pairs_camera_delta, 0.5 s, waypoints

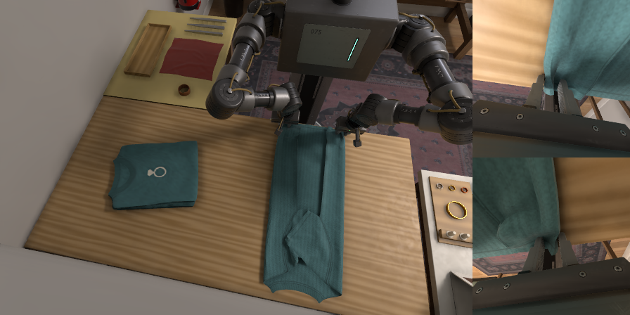R 217 -147 1192, 15 23 96, -98 -12 18, 25. L 461 -109 1165, 0 20 98, -98 -19 4, 25. Base. Camera 1016, -3 -46 -89

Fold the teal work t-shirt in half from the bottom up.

R: position x=+6 y=+2 z=+0 rotation rx=+0.1 ry=-0.4 rz=+0.2 grip=-16 | L: position x=-7 y=+0 z=+2 rotation rx=+0.1 ry=+0.0 rz=+0.0 grip=-15 | base forward=+0 left=+0 turn_left=+0.0
